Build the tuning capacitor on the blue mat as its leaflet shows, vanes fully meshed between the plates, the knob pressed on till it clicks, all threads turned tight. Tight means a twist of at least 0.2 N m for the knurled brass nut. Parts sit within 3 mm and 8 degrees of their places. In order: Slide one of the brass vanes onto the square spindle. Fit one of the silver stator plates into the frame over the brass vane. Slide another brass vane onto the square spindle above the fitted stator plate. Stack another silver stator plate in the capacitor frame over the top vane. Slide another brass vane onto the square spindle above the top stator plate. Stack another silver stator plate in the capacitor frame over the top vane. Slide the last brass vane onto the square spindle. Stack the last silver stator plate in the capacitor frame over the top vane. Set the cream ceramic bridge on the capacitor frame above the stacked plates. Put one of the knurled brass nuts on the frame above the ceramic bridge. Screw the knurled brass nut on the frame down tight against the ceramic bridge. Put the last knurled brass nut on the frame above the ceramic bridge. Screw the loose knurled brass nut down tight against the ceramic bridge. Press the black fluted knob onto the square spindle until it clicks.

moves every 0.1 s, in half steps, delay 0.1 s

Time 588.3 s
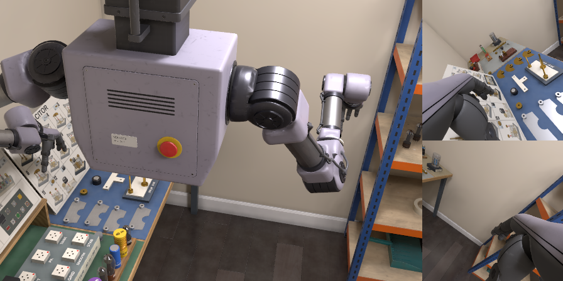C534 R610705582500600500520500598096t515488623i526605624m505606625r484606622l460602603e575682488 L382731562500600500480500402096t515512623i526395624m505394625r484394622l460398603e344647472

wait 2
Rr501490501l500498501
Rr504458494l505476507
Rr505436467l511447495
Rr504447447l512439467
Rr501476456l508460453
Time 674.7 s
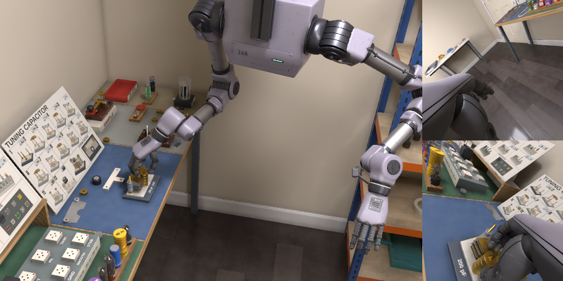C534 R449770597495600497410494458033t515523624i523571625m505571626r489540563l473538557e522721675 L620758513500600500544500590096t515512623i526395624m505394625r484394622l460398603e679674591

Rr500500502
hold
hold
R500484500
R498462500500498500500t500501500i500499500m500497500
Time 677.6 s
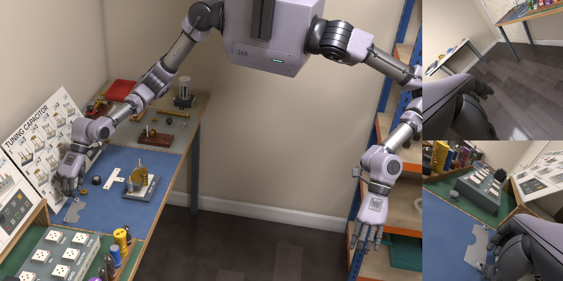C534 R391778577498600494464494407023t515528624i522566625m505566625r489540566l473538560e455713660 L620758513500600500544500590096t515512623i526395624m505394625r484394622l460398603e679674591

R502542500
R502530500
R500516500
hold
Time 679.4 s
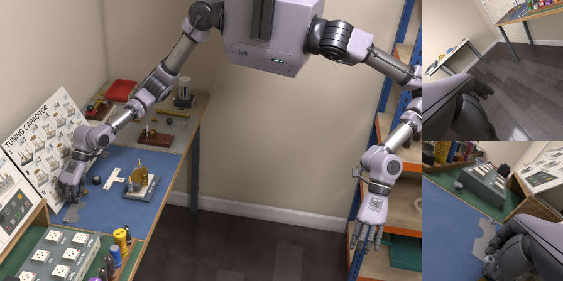C534 R392785577498600494464494407011t515532624i521558625m505558625r489540565l473538559e457715656 L620758513500600500544500590096t515512623i526395624m505394625r484394622l460398603e679674591

Rr500500497l500500498
Rl500500498
Rr500500497l500500498
hold
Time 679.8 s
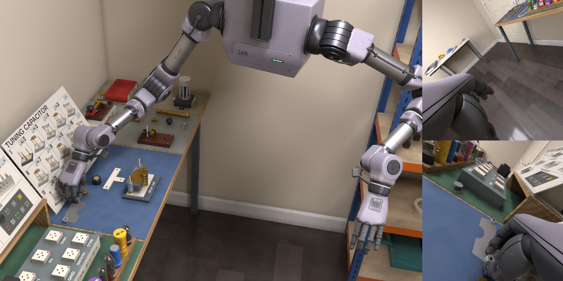C534 R392785577498600494464494407010t515532624i521558625m505557626r489540561l473538556e457715656 L620758513500600500544500590096t515512623i526395624m505394625r484394622l460398603e679674591

R500498500r500501497l500500498
R502486502
R507472506
R527456518498502500500r500501498l500501498
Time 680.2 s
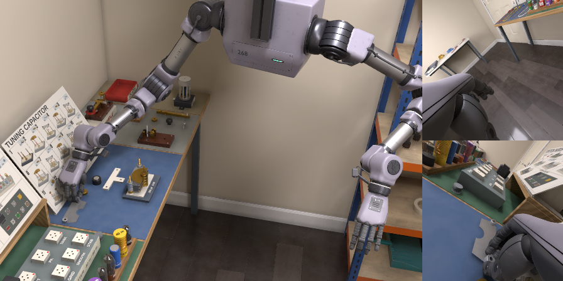C534 R392784578498600494464494407010t515533624i521558625m505558626r488541558l473538554e457715657 L620758513500600500544500590096t515512623i526395624m505394625r484394622l460398603e679674591

R550446534
R569446548497502497500
R577450552497502497500
R580450553497502497500r500501499l500501499
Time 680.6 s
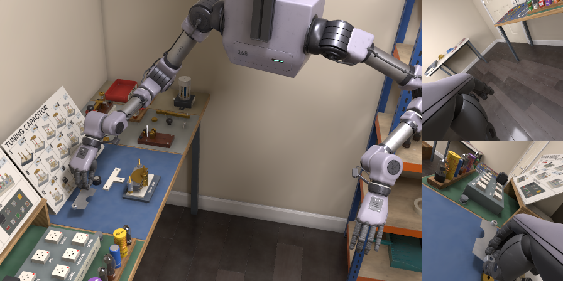C534 R403773585498600493462493408010t515533624i521558625m505558626r488542556l473539552e458713673 L620758513500600500544500590096t515512623i526395624m505394625r484394622l460398603e679674591

R582450553497502497500
R580452553497504497500
R578452552495504497500
R582456553
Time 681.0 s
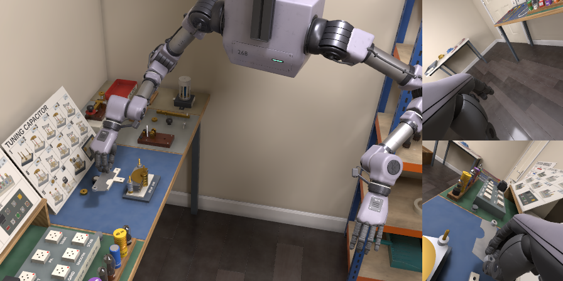C534 R419763596499600491460491409010t515533624i521558625m505558626r488543555l472540551e460704694 L620758513500600500544500590096t515512623i526395624m505394625r484394622l460398603e679674591

R584464556497502497500
R582482553497502497500
R579498550497502497500
R563510541
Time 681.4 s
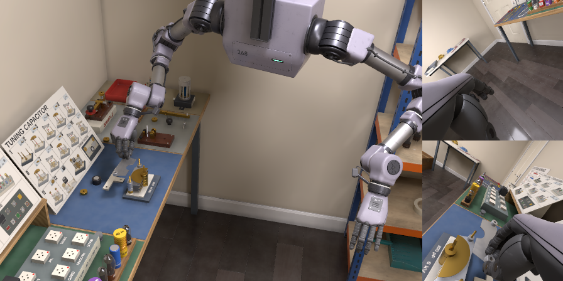C534 R436757608500599488458489410010t515533624i521558625m505558626r488543555l472540551e462690711 L620758513500600500544500590096t515512623i526395624m505394625r484394622l460398603e679674591

R538512525498500500500
R516506510498500500500
hold
hold
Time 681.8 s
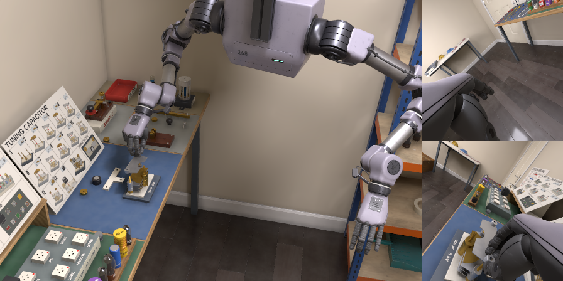C534 R443758612500599487457488410010t515533624i521558625m505558626r488543555l472540551e471689716 L620758513500600500544500590096t515512623i526395624m505394625r484394622l460398603e679674591

hold
R500504500502498500500
R500508500503494505500
R502510498503492507500
